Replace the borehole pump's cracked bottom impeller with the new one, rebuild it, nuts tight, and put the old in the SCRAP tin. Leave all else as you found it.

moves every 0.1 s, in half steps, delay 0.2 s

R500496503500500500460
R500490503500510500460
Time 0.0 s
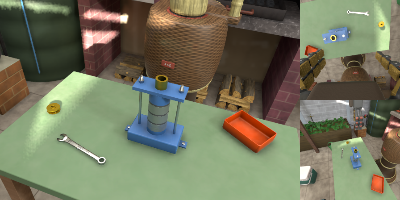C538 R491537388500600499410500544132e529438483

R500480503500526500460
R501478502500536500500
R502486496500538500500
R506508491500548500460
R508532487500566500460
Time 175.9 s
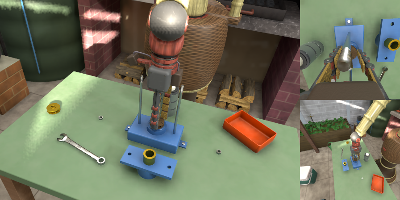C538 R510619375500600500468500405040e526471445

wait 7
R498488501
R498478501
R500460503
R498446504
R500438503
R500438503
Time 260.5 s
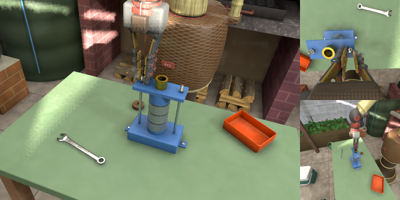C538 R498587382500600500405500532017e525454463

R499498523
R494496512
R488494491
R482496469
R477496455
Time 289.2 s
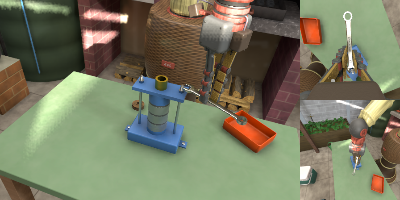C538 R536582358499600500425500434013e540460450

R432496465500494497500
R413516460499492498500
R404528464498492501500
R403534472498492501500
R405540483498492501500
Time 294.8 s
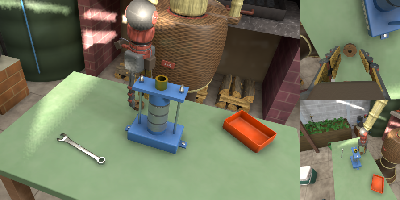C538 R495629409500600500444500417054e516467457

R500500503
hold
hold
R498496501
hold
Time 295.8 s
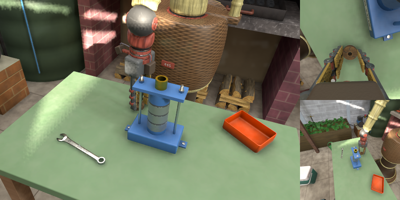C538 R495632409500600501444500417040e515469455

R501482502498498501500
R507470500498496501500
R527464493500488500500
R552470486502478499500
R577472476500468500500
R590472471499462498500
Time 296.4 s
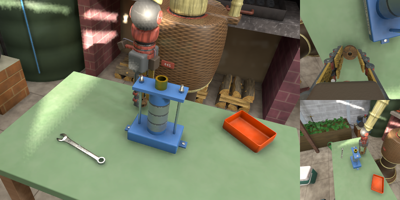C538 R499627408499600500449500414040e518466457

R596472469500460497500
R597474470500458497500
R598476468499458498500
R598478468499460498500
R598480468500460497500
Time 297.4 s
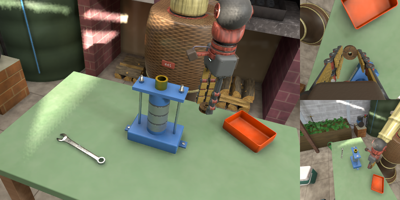C538 R551616390499600500520500402040e546462454

R596494469500460497500
R590498471500464497500
R571506478500470497500
R550510483499478498500
R524512492499486498500
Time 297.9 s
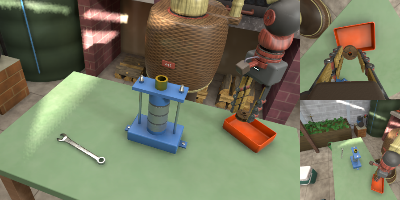C538 R577615382499600500553501415040e559465450

R507508500
hold
hold
hold
hold
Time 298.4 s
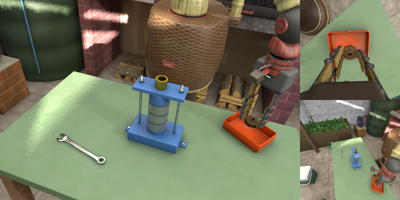C538 R581618380500600500560500420040e563469448

R504508509
R509520516
R505538514
R502544506
R500538503499498498500
R498522501
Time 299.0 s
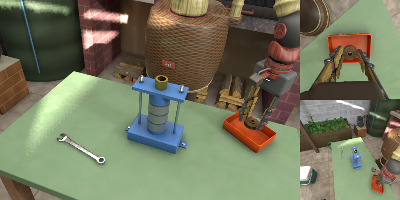C538 R583623382500600500560500420040e565471446

R498508504
hold
R500496503
hold
hold
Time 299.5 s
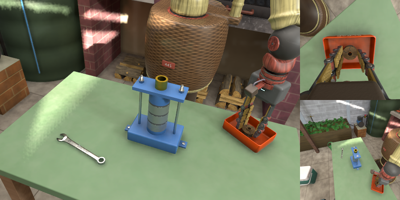C538 R583629382500600500561500420040e565475443

R498500501
R498504501
R500506503
R500506503
R498506504
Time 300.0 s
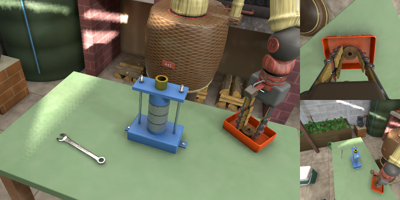C538 R583631382500600500561500420040e565476443

R500496503
hold
hold
R498496504
hold
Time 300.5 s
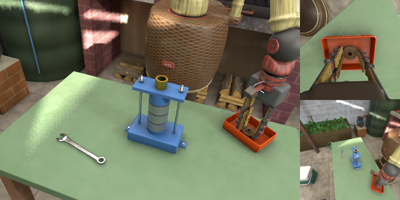C538 R583631382500600500561500420040e565476443

hold
R500496503500500500512
hold
hold
hold
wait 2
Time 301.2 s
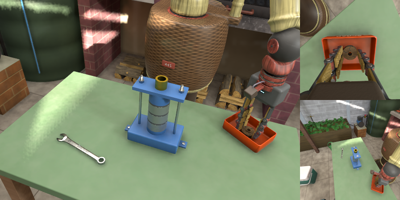C538 R583631382500600500561500420040e565476443

hold
hold
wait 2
R498474504
R498446504500502500540
R498414501500502500540
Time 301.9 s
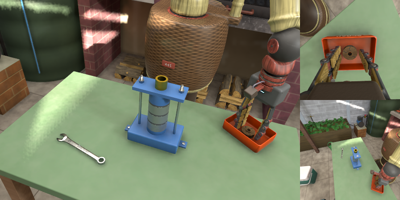C538 R583631382500600500561500420052e565476443

R500394503500500500540
R500384503500498500540
R500384503500500500540
R500396503501500502540
R498410501
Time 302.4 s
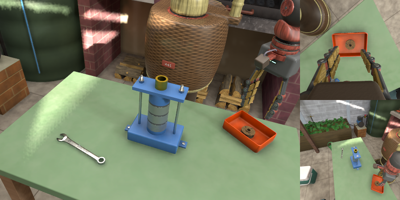C538 R583606382500600499560499420064e562463453

R500436500
R500458500
R500482503
R500492503
hold
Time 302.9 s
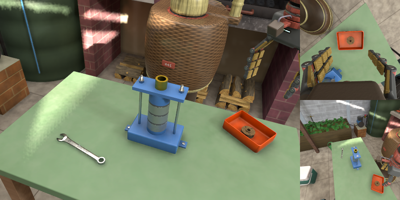C538 R583589382500600500560500420100e560454462

hold
hold
hold
hold
hold
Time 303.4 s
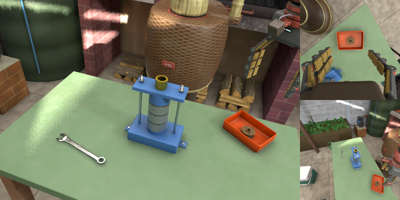C538 R583588382500600500560500420101e560454462

hold
hold
hold
hold
hold
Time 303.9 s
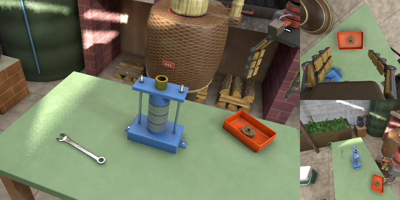C538 R583588382500600500560500420100e560454462

done
